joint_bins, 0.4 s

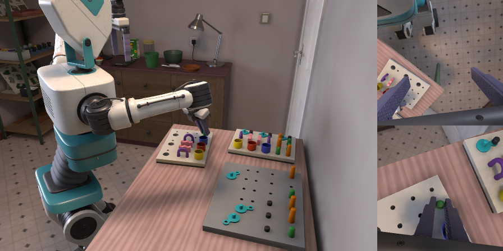R joints 100 23 -113 93 -108 57 68, 584 -68 862, 45 9 -89, 19 -98 0, 18. L joints 159 43 -114 101 143 -107 56, 309 209 1214, 0 0 -100, 0 100 0, 128. Torso joints 322. Camera -212 -1112 1555, 50 74 -45, 83 -56 0

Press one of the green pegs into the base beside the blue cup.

123 128 126 127 123 125 130 1 128 128 128 128 128 128 128 255 128
